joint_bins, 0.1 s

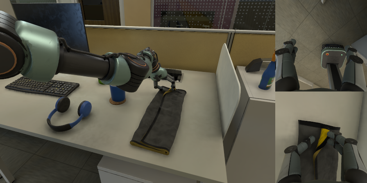R joints 11 61 51 29 -71 101, 353 -837 789, -10 -52 -85, -58 -66 47, 32, tips 0 -25 145, 12 24 147, -12 24 147. L joints 25 0 81 0 -106 90, 545 237 738, 0 0 -100, 0 -100 0, 126, tips 0 75 145, 12 -74 147, -12 -74 147. Torso joints 643. Camera -318 -329 1272, 77 -37 -52, -45 -89 -3

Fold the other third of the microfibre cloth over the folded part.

125 132 132 134 125 129 65 128 128 128 128 128 128 128 128 128 128 128 128 128 128 128 255 128 128 128 128 128 128 128 128 128 128
